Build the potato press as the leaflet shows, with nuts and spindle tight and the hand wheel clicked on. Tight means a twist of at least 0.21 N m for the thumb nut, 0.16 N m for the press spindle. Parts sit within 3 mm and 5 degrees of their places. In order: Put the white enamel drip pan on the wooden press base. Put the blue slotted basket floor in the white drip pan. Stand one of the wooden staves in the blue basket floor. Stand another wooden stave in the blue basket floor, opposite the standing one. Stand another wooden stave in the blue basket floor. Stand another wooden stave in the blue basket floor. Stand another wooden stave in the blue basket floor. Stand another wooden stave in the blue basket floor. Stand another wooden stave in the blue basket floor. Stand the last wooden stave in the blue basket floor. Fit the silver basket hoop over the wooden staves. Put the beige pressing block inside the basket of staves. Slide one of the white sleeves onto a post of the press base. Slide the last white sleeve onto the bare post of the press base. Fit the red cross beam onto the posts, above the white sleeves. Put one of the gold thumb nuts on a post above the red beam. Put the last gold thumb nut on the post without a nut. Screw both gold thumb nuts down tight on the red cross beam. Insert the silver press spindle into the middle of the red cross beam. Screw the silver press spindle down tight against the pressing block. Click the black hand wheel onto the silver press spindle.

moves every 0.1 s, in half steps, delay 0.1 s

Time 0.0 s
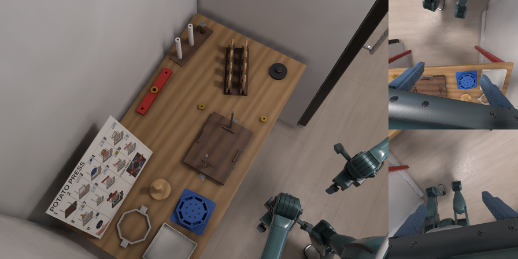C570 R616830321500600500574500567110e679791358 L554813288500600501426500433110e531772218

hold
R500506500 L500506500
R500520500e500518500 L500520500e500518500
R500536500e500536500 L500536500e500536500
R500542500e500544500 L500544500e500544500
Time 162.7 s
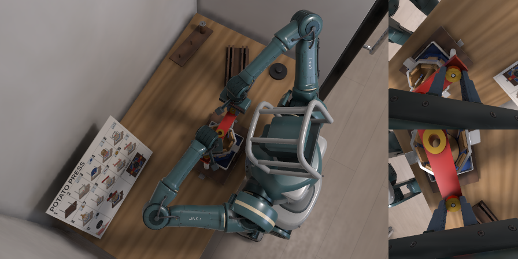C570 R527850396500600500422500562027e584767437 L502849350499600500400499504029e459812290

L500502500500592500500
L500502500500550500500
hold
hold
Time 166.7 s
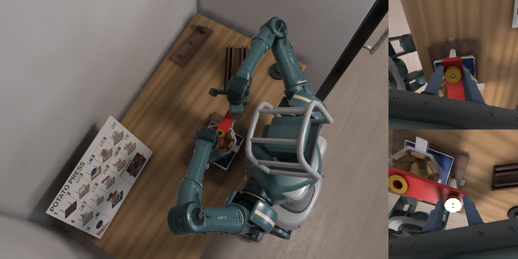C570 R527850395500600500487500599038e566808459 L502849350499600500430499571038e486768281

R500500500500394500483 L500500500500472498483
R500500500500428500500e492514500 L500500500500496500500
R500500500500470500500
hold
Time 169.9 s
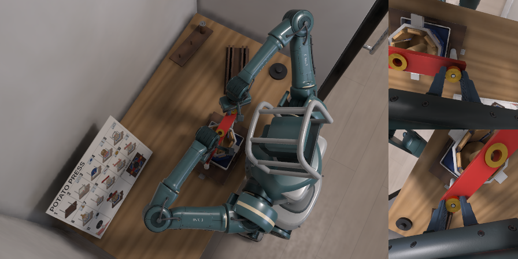C570 R527850396500600501403500474027e580776446 L502849350500600501439500421029e460806288

R501502494498612500500 L500502500500612500500
R501502494498610500500 L500502500500610500500e493528511
R499504494498606500500e513462454 L500502500500610500500
R499502494498572500500 L500502500500610500500
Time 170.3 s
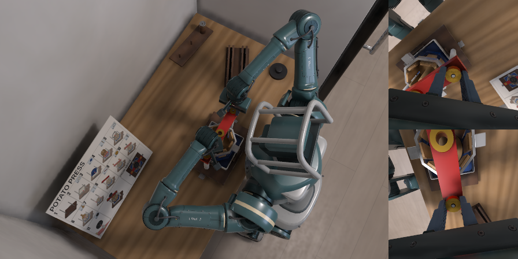C570 R527850396500600500416499555027e583769439 L502849350500600501400500493029e459812290

R499502494498528500500 L500502500500608500500e497524514
L500502500500572500500
L500502500500528500500
hold
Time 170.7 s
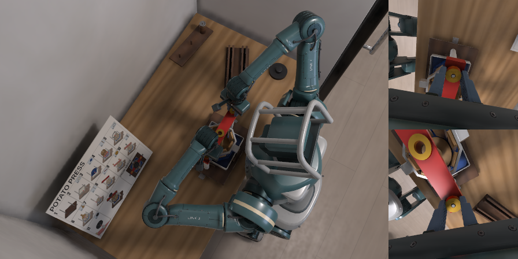C570 R527850396500600501431499572027e585765434 L502849350499600501415499553029e458817292

hold
R499502494498498500511 L500502500500500500510
L500502500500500500509
hold
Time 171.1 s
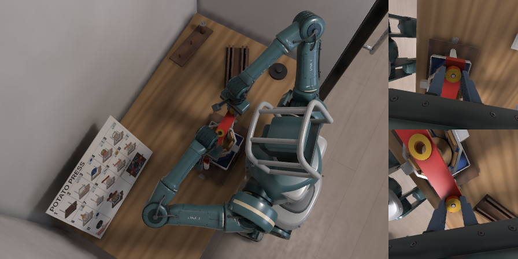C570 R527850396500600500431500572032e585765434 L502849350499600501416499554035e458817293

hold
L500500500500482500500
L500500500500440500500
R500500500500482500500 L500500500500404500500e505472489
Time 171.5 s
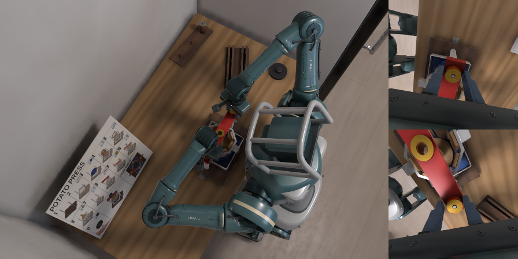C570 R527851395500600500430500572038e584765434 L502850350500600501410499544038e458817292

R502500500500440500500 L500500500500392500500
R502500500500404500500 L500500500500390500500
R500502502500392500500e487534536 L500500500500390500500e505474487
R500500502500388502500 L500500500500390500500
